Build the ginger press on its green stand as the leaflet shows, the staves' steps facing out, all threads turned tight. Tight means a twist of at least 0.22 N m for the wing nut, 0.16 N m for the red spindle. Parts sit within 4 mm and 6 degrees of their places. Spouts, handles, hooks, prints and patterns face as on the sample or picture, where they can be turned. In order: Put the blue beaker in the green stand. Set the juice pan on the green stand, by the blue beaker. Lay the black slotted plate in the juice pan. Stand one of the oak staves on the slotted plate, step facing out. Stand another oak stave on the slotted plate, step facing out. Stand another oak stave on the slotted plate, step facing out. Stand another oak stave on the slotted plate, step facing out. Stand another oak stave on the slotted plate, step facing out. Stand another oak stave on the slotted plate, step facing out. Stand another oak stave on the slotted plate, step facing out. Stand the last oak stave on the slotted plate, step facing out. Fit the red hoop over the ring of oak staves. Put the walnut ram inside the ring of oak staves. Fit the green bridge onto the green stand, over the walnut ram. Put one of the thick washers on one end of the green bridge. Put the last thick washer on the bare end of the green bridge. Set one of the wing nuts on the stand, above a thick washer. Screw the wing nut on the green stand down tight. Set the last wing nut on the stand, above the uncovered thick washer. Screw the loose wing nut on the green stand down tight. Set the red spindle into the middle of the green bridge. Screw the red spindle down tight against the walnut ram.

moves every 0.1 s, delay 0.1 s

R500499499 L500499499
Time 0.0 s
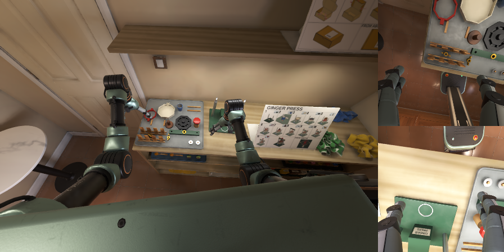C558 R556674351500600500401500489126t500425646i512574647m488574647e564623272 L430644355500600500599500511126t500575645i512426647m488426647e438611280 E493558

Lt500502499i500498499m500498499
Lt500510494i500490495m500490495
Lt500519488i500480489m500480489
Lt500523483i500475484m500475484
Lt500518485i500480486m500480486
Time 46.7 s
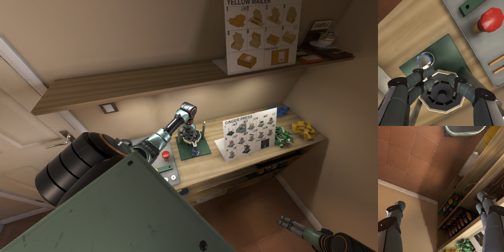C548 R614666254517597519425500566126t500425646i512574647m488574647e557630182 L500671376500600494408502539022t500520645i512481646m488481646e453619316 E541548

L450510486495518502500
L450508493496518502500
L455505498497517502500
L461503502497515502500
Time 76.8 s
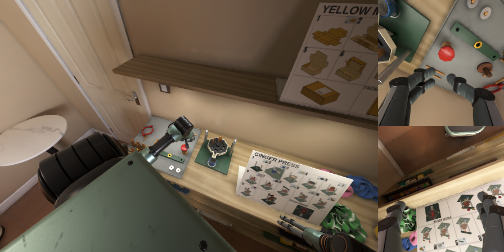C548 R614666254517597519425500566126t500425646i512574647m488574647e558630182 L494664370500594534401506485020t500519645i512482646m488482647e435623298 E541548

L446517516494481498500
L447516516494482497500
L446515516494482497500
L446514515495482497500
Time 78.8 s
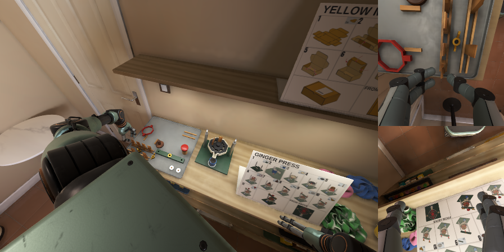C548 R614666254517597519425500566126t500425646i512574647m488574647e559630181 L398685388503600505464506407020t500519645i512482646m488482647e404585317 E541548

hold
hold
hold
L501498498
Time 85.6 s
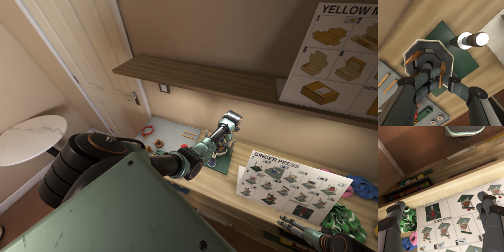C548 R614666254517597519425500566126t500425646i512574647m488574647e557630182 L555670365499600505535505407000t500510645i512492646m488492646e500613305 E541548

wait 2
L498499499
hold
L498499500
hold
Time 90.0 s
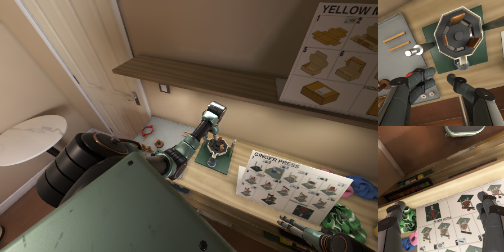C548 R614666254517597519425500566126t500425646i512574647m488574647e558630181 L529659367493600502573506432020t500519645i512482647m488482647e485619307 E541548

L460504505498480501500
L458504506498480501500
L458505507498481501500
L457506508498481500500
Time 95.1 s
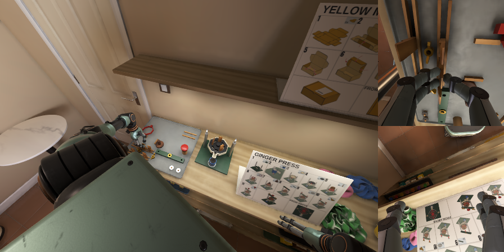C548 R614666254517597519425500566126t500425646i512574647m488574647e558630182 L420692380517598487537506593003t500512646i512491647m488491647e412596318 E541548

Lt500482490i500514492m500514492
L500498499t500480489i500516492m500515492
L500490499t500480489m500516492
L501481500
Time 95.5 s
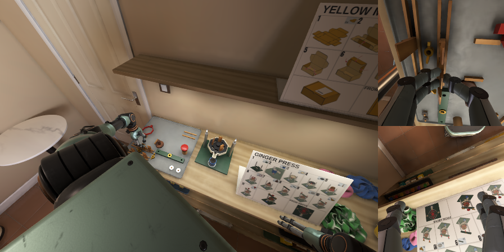C548 R614666254517597519425500566126t500425646i512574647m488574647e558630182 L420692380517598487537506593000t500510645i512493646m488493646e412596318 E541548

L507472504500502500500
L515466509500504500500t500481490
L527468519500506500500
L538475527500508500500
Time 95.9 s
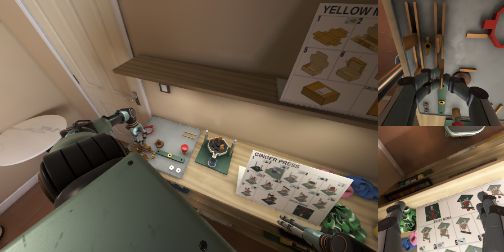C548 R614666254517597519425500566126t500425646i512574647m488574647e559630182 L423682382517598487540505592000t500510645i512493646m488493646e408589319 E541548

L547482532500510499500
L550488528500511500500
L555488518501511500500
L557487506501511500500
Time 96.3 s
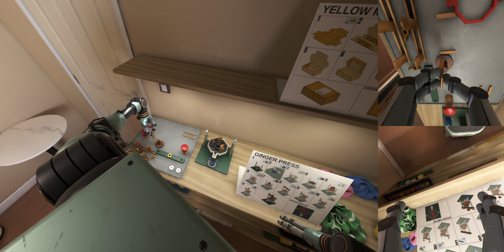C548 R614666254517597519425500566126t500425646i512574647m488574647e558630182 L440675394516598484551506586000t500510645i512493646m488493646e422596326 E541548

L557486494501511500500
L555486485501511500500
L554486479500510500500
L552487475500510500500
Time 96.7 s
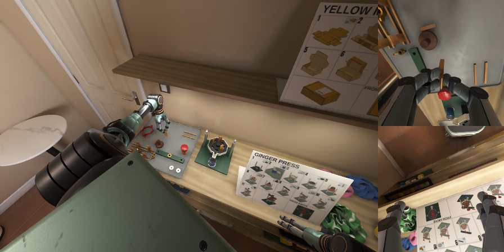C548 R614666254517597519425500566126t500425646i512574647m488574647e558630181 L463670393513598483564505576000t500510645i512493646m488493646e432602328 E541548

L552487473500510499500
L551487471500509499500
L551487472500509499500
L552487473500510500500
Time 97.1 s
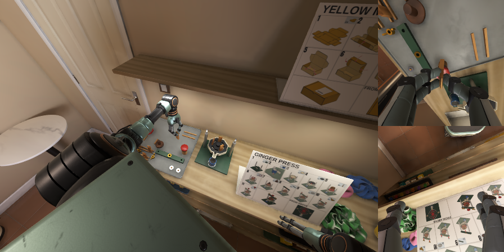C548 R614666254517597519425500566126t500425646i512574647m488574647e558630181 L485665383511598482574504567000t500510645i512493646m488493646e440609324 E541548

L554487476500510500500
L556487480499510500500
L556487485499510499500
L556488489500510499500
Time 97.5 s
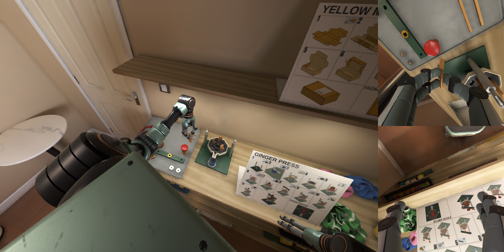C548 R614666254517597519425500566126t500425646i512574647m488574647e558630182 L507660374508598480583505555000t500510645i512493646m488493646e457615321 E541548

L557488493500511500500
L555489496500510500500
L550492498501509500500
L539496498501508500500
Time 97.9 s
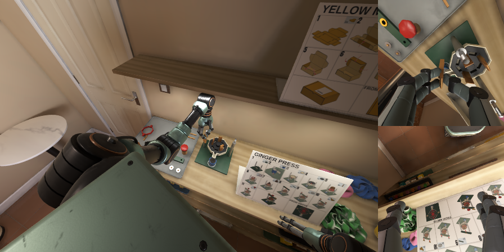C548 R614666254517597519425500566126t500425646i512574647m488574647e557630181 L530655371505598479590504542000t500510645i512493646m488493646e480613320 E541548

L526501498500506499500
L514506499500503499500
L505513500
L500519500
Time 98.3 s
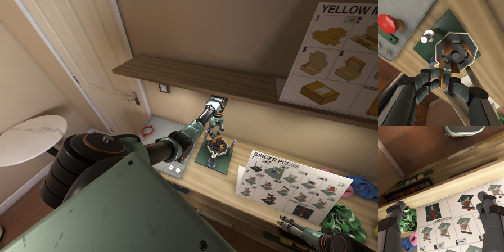C548 R614666254517597519425500566126t500425646i512574647m488574647e557630181 L543656370503598478594504534000t500510645i512493646m488493646e491608321 E541548

L499522499
L499523499
L500520499
L499517499
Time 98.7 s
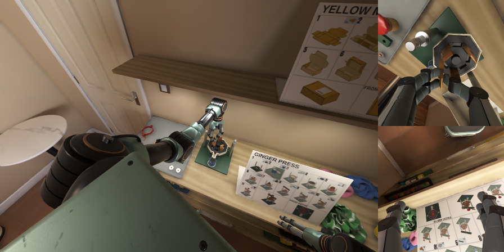C548 R614666254517597519425500566126t500425646i512574647m488574647e557630181 L543665371504598478594504534000t500510645i512493646m488493646e492608320 E541548

L499509499
hold
L499499499
hold
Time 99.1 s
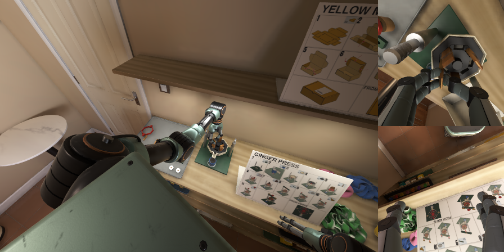C548 R614666254517597519425500566126t500425646i512574647m488574647e557630181 L543669371504598479594504534000t500510645i512493646m488493646e492608320 E541548

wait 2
L500500499
L500502500500500501500
L499504500500501502500
L499505500
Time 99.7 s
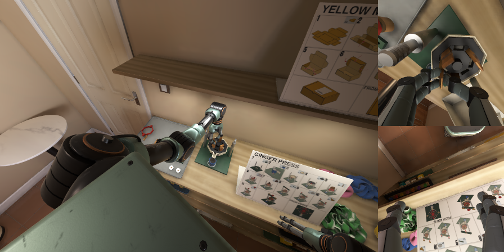C548 R614666254517597519425500566126t500425646i512574647m488574647e557630181 L543670371503598479594505534000t500510645i512493646m488493646e493607320 E541548

L499505499
L499504499
L499505499
L499505499
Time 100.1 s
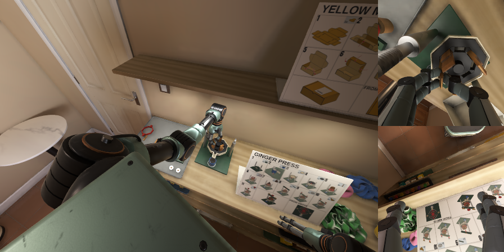C548 R614666254517597519425500566126t500425646i512574647m488574647e557630181 L543673371502598479594506534000t500510645i512493646m488493646e494606320 E541548

L499504499
hold
L499500499
hold
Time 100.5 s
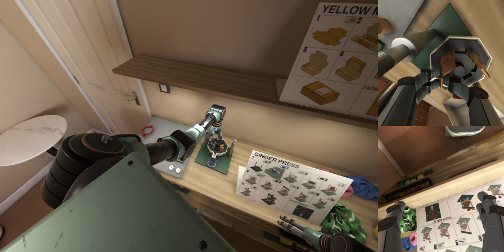C548 R614666254517597519425500566126t500425646i512574647m488574647e557630181 L543675371502598479594506534000t500510645i512493646m488493646e494606321 E541548

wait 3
L499499499
hold
hold
Lt500486493i500511495m500511495
Lt500496498i500503499m500503499
Lt500501500i500499500m500499500
Lt500502500i500498500m500498500
Lt500503500i500497500m500497500
Lt500503500i500496500m500496500
Lt500503500m500497500
Lt500501500i500496500m500496500
Lt500501500
hold
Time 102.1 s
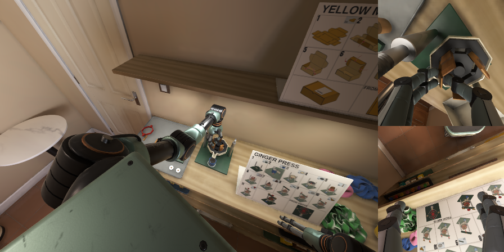C548 R614666254517597519425500566126t500425646i512574647m488574647e557630181 L543675371502598479594506534011t500515645i512487647m488487646e494606321 E541548

L499497499
L499491499
L498484499t500504500i500497500m500496500
L498480498
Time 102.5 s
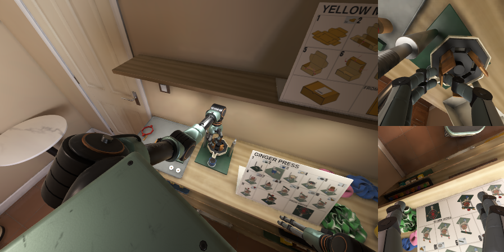C548 R614666254517597519425500566126t500425646i512574647m488574647e557630181 L543673371502598479594506534013t500515645i512485647m488485646e494606321 E541548

L497480495i500497500m500497500
L492480488500499500500
L483482482500498500500
L470485483500496500500
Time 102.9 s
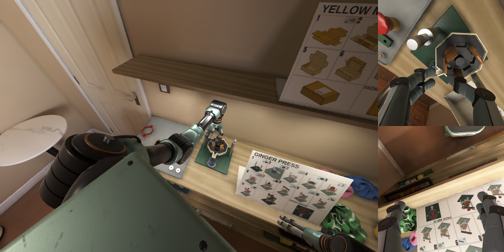C548 R614666254517597519425500566126t500425646i512574647m488574647e557630181 L541665368502598479594505535020t500519645i512482647m488482646e491609318 E541548

L459491489501494501500
L450501499501493501500
L445510507501492501500
L444513511501492501500
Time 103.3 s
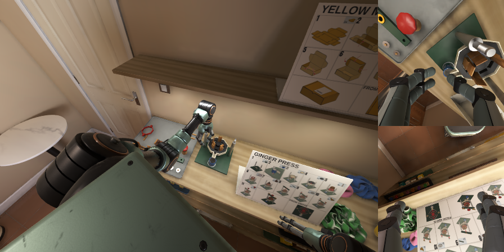C548 R614666254517597519425500566126t500425646i512574647m488574647e557630182 L524663365503598481590506543020t500519645i512482647m488482646e476618314 E541548

L444512511501493501500
L443510508501494501500
L443509506501495501500
L442507505501496500500
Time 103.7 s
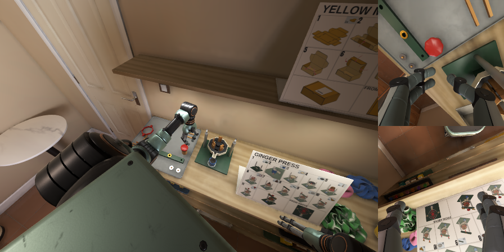C548 R614666254517597519425500566126t500425646i512574647m488574647e558630181 L501668369503598483586506551020t500519645i512482647m488482646e455619315 E541548

L442506505501496500500
L442505504501496500500
L443505503501497501500
L443505503501497501500
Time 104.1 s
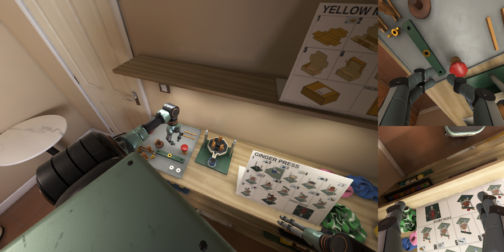C548 R614666254517597519425500566126t500425646i512574647m488574647e558630181 L477671372504599485583505556020t500519645i512482647m488482646e431611316 E541548

L443505503501495501500
L443505504501493501500
L444506505501492501500
L442507507502490502500
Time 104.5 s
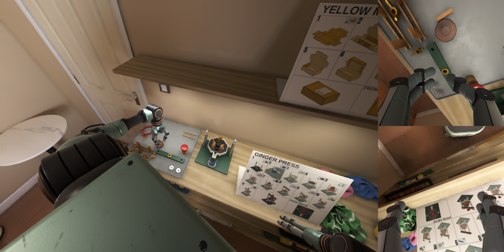C548 R614666254517597519425500566126t500425646i512574647m488574647e558630182 L454674374504599486578506562020t500519645i512482647m488482646e412597317 E541548

L444508508503488502500
L446510509503485503500
L449511510503482503500
L452511510503481504500
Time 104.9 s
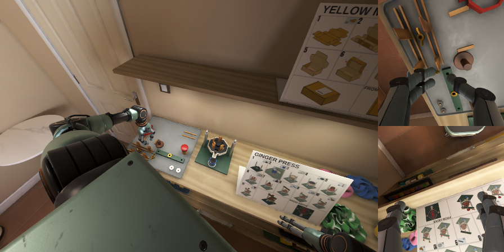C548 R614666254517597519425500566126t500425646i512574647m488574647e558630182 L431678378503599490564506576020t500519645i512482647m488482646e404584318 E541548

L456510510503482504500
L462509509503484504500
L469508507502486504500
L479507505501490503500
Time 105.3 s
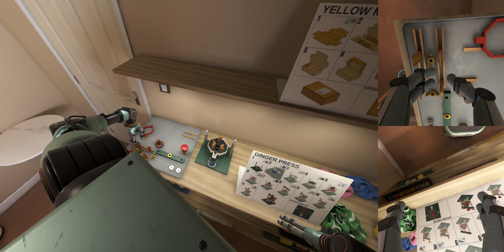C548 R614666254517597519425500566126t500425646i512574647m488574647e558630182 L414683383500600494543506590020t500519645i512482647m488482646e404584317 E541548

L488506502501494502500
hold
hold
hold
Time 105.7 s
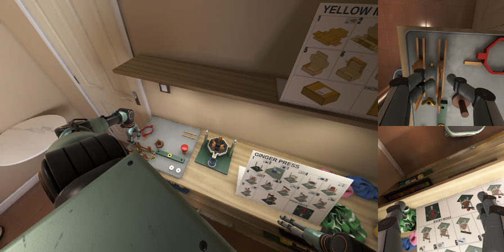C548 R614666254517597519425500566126t500425646i512574647m488574647e558630182 L409685384498600495536506593020t500519645i512482647m488482646e406588317 E541548

hold
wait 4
L500503498
L501508498
L501512498
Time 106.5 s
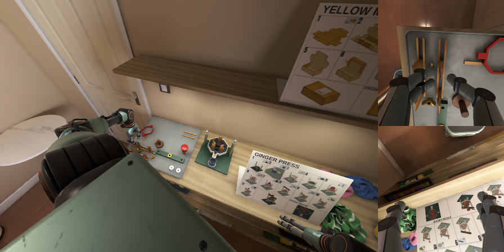C548 R614666254517597519425500566126t500425646i512574647m488574647e558630182 L409685384498600495536506593020t500519645i512482647m488482646e406588317 E541548

L500512499t500497500i500504500m500504500
L500512498t500496500i500505500m500505500
L500509498i500505500
L500504499t500496500i500505500m500505500
